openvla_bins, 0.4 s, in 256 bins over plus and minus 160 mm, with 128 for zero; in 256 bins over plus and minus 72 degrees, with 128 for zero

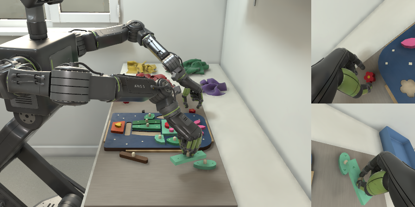R 105 156 953, -2 91 41, 88 21 -42, 0, tips 15 36 124, 16 59 125, 7 44 66, -10 42 59, -21 41 54. L 169 10 1353, -1 90 43, -100 -4 6, 22, tips 15 -21 124, 15 -73 125, 6 -44 74, -10 -40 66, -22 -39 59. Base. Camera 1433, 1 -90 -43

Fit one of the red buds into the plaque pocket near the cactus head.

106 114 158 130 79 106 0 128 129 128 128 128 128 128 129 127 127 128 127 128 128 128 128 128 128 128 128 128 56 128 128 128 128 128 128 128 128 128 128 128 128 128 128 128 128 128 128
